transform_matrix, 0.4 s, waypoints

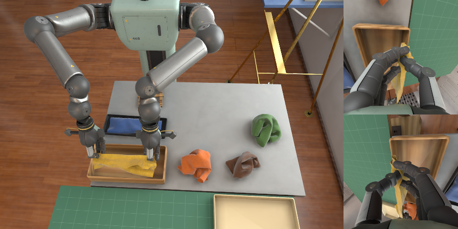R 693 -164 934, 31 5 -95, -95 0 -31, 0, tips 0 -7 143, 23 -6 143, 0 10 149, -23 -2 144. L 697 58 936, 33 -4 -94, 95 0 33, 0, tips 0 7 144, 23 8 142, 0 -10 148, -23 5 144. Base. Camera 1097 191 1870, -54 -6 -84, -5 100 -4
right matrix: 0.020 -0.950 0.310 0.693 -0.999 -0.004 0.052 -0.164 -0.048 -0.311 -0.949 0.934; gripper: 0.000; thumb: 0.000 -0.007 0.143; index: 0.023 -0.006 0.143; middle: 0.000 0.010 0.149; ring: -0.023 -0.002 0.144
left matrix: 0.012 0.946 0.325 0.697 0.999 -0.001 -0.037 0.058 -0.034 0.326 -0.945 0.936; gripper: 0.000; thumb: 0.000 0.007 0.144; index: 0.023 0.008 0.142; middle: 0.000 -0.010 0.148; ring: -0.023 0.005 0.144
base: 0.000 0.000 0.000

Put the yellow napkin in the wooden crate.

right matrix: 0.013 -0.944 0.330 0.720 -0.999 0.004 0.050 -0.165 -0.048 -0.330 -0.943 0.891; thumb: 0.000 0.004 0.138; middle: 0.000 -0.005 0.142; ring: -0.023 -0.004 0.143
left matrix: 0.014 0.937 0.349 0.725 0.999 -0.003 -0.034 0.058 -0.031 0.349 -0.937 0.893; thumb: 0.000 -0.006 0.137; index: 0.023 0.008 0.143; middle: 0.000 0.005 0.143; ring: -0.023 0.009 0.143
